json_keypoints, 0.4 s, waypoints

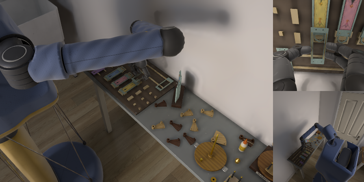R 691 -81 849, 1 -1 -100, -9 100 -1, 38, tips 0 -31 159, 15 29 160, -15 29 160. Base. Camera 58 -1063 2033, 34 56 -75, 82 -57 -5
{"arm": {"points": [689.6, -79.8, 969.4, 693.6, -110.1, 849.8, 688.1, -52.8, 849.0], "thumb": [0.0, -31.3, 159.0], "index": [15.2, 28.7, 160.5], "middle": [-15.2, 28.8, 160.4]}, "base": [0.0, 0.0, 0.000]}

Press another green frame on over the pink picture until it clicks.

{"arm": {"points": [615.2, -28.7, 966.0, 617.8, -51.4, 846.3, 613.7, -9.2, 845.7], "thumb": [0.0, -26.5, 157.2], "index": [15.2, 24.6, 159.2], "middle": [-15.2, 24.6, 159.2]}}
